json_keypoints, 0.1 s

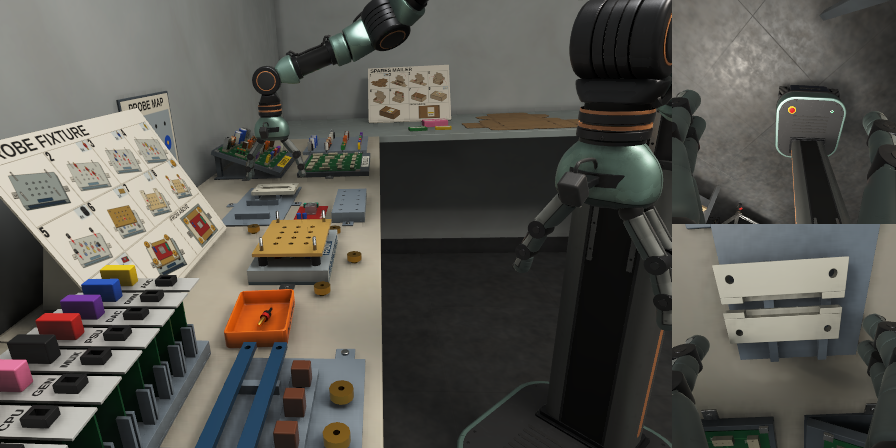R 343 -692 60, 1 0 -100, 73 -68 0, 124, tips 0 -71 145, 12 71 147, -12 70 146. L 484 182 114, 0 0 -100, 0 -100 0, 126, tips 0 75 145, 12 -74 147, -12 -74 147. Base. Camera 941 364 348, -56 -75 -35, -79 61 -5
{"right": {"points": [342.4, -691.8, 179.5, 290.1, -642.4, 59.3, 396.0, -740.7, 59.7], "thumb": [0.0, -71.3, 145.4], "index": [11.5, 70.6, 146.9], "middle": [-11.5, 69.9, 146.5]}, "left": {"points": [483.9, 181.8, 234.3, 483.7, 108.9, 114.2, 483.7, 255.0, 114.3], "thumb": [0.0, 75.1, 145.4], "index": [11.5, -74.1, 146.5], "middle": [-11.5, -74.1, 146.5]}, "base": [0.0, 0.0, 0.000]}

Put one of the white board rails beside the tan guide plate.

{"right": {"points": [343.0, -689.6, 156.8, 289.9, -640.9, 36.8, 395.6, -739.0, 36.8], "thumb": [0.0, -72.1, 145.5], "index": [11.5, 70.5, 147.0], "middle": [-11.5, 69.8, 146.6]}, "left": {"points": [484.2, 182.0, 234.1, 484.1, 108.9, 114.1, 484.1, 255.0, 114.1]}, "base": [-0.1, 0.1, 0.000]}
